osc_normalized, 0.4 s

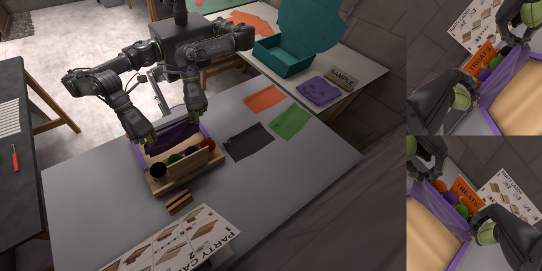R 481 -388 174, 7 -1 -100, 97 24 6, 0, tips 17 43 122, 24 57 125, 6 55 124, -10 43 56, -22 41 51. L 477 -207 176, 7 0 -100, -95 29 -6, 0, tips 17 -43 122, 23 -58 124, 6 -56 124, -10 -43 56, -22 -42 51. Base. Camera 874 -416 725, -47 30 -83, 53 85 1

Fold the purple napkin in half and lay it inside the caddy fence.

[0.041, -0.009, -0.048, 0.000, 0.000, 0.000, 1.00, 0.000, 0.000, 0.000, 0.000, 0.000, 0.000, 0.000, 0.000, 0.000, 0.000, 0.000, 0.000, 0.000, 0.000, 0.000, 0.044, -0.002, -0.049, 0.000, 0.000, 0.000, 1.00, 0.000, 0.000, 0.000, 0.000, 0.000, 0.000, 0.000, 0.000, 0.000, 0.000, 0.000, 0.000, 0.000, 0.000, 0.000, 0.000, 0.000, 0.000]
